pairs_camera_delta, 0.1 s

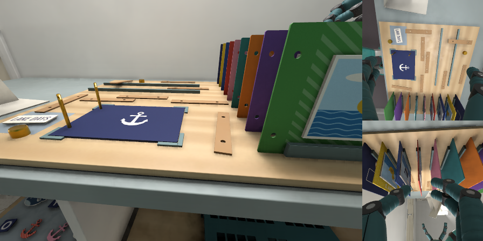R 320 -200 306, -70 62 35, -9 42 -90, 33, tips 0 -28 146, 12 22 146, -12 21 146. L -192 -303 238, -7 90 42, 10 -41 91, 126, tips 0 82 141, 12 -80 143, -12 -80 143. Base. Head 13 25. Camera 897, 0 -91 -42

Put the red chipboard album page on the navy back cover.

R: position x=-2 y=+2 z=+3 grip=-9 thumb thumb_x=+0 thumb_y=+7 thumb_z=-2 index index_x=+0 index_y=-4 index_z=-1 middle middle_x=+0 middle_y=-4 middle_z=-1 | L: thumb thumb_x=+0 thumb_y=+0 thumb_z=+0 index index_x=+0 index_y=+0 index_z=+0 middle middle_x=+0 middle_y=+0 middle_z=+0
